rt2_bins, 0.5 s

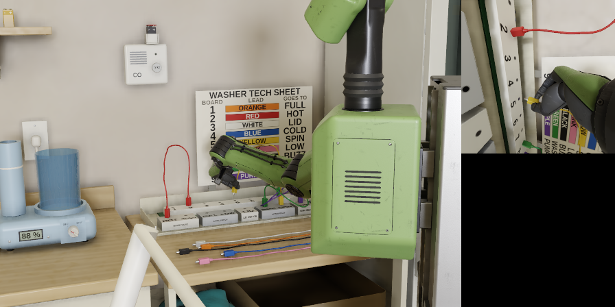R 451 -774 85, -40 -63 -67, 85 -53 0, 2, tips 16 34 124, 16 58 125, 7 44 67, -10 42 59. Base. Camera 30 1053 542, 22 -96 -19, -97 -23 -1

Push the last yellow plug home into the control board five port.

0 128 128 150 116 135 137 255 128 128 128 128 128 128 128 128 128 128 128 128 128 128 128
